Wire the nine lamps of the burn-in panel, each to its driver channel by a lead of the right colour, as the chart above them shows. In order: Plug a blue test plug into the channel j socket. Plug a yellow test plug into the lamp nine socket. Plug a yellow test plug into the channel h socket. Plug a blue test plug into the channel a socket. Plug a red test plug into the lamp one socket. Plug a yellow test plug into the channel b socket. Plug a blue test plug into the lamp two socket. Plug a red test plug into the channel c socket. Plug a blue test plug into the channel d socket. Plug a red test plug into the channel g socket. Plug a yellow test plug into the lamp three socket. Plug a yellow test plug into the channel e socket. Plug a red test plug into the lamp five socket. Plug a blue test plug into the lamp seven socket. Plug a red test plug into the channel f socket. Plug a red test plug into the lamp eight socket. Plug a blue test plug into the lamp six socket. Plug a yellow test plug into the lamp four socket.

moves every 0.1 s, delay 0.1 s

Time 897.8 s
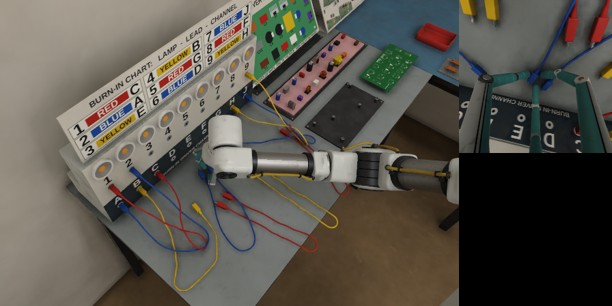C555 R488737397484595527414500449024t500481700i514509698m484510700e588685364

Rt500504500i501500502m503498500
Rt500506500i499499502m505497500
Rt500506500
Rt500501500i502500501m505497500
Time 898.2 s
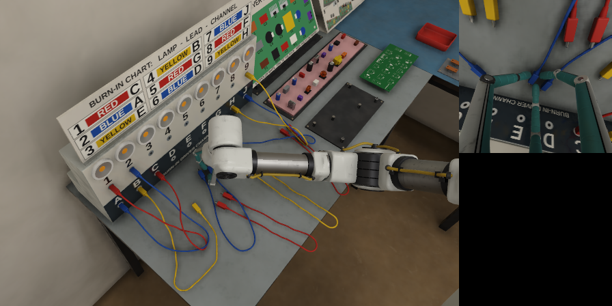C555 R487737397484595526414500449019t500484700i513508698m486508700e588685364

Rt500505498i498498499m505496498
Rt500507497i496496498m506495497
R501502499502500501500i496496499
R502502498507500504500t500507498
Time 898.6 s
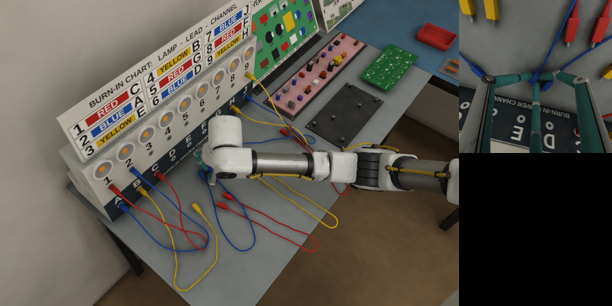C555 R487738397484595527414500449014t500486699i511508698m490508699e588685364

R503504496514500508500m504494498
R504504495518500510500i497496500
R504505494520500512500
R503505494520500512500i501495500
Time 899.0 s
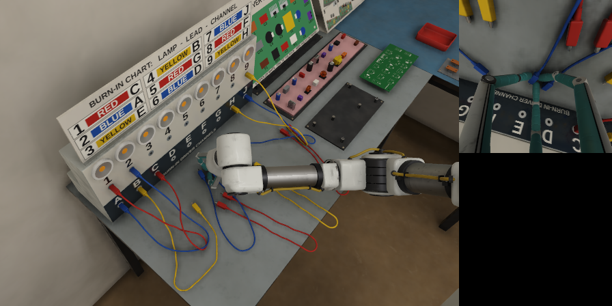C555 R488738397476588541414500449012t500486699i508508697m490507699e594688363

R503505494519500511500e526510493
R502504496514500508500i504495501m503494498
hold
hold
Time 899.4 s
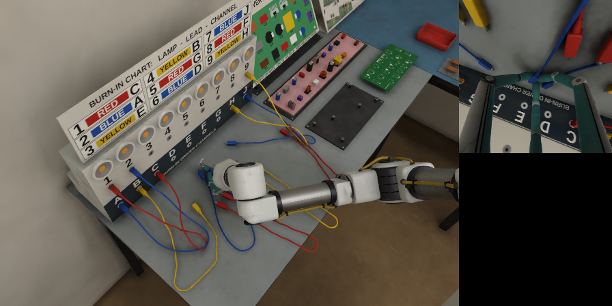C555 R488738397466574558414500449011t500485700i507507696m490507699e602692360

hold
hold
Rt500515495i499490499m510489495
R500502500t500524491i488483494m522483489
R500497500t500530487i481478489m528478484
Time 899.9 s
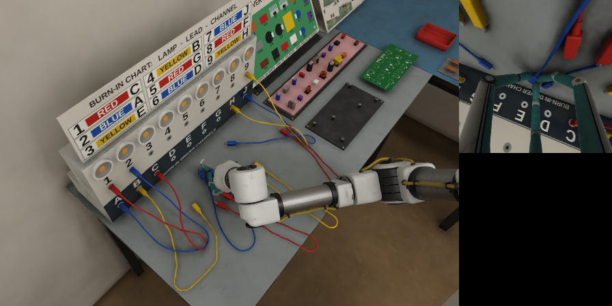C555 R488738397465574558414500449011t500486699i506507696m490506699e603693360

R500489499500499500500t500531487m523479486
R498476498499494499500t500529488i483478489m520478487
R493466495498488498500t500522492i491482494m511483493
R479466488498484497500t500521492i493483494m509483493
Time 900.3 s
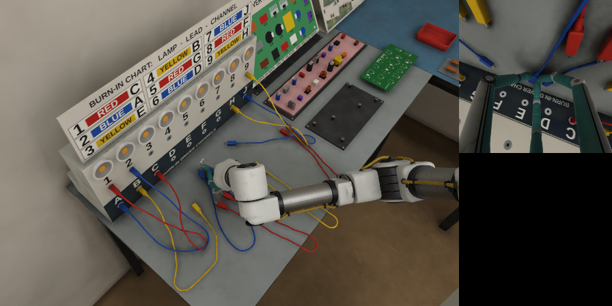C555 R487733397464574556416500446006t500486699i505506697m496506697e603691363

R464472482497482497500
R457484486497482497500t500524491
R459494496497483498500i493483495m508484494
R470501505498488499500
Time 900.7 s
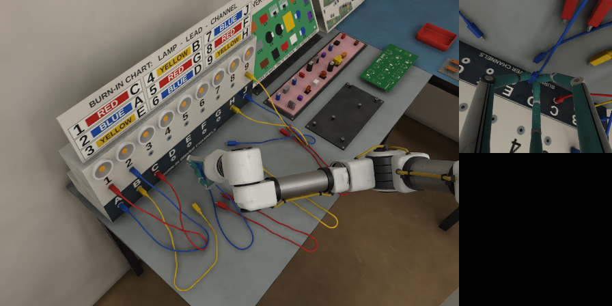C555 R477726392457577546427501431007t500485699i506505697m495505697e596687366

R480503508t500526490i491481493m511481492
R490502505499498500500t500525490i493482494m508482493
Rt500522491i495482494m506483494
hold
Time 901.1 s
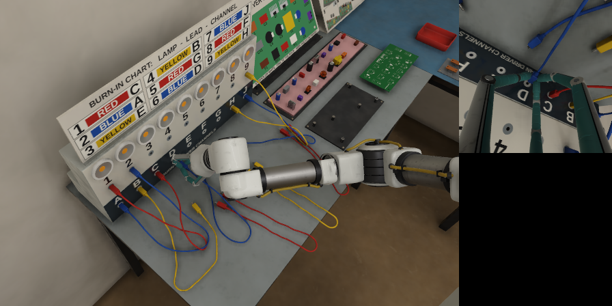C555 R468727394453579540435500424007t500485699i506505697m495505697e591684367

Rt500524491i495483495m505483495
hold
R499499500t500531487i493482494m507482493
R495500502499503498500t500533486i491481493m509480492
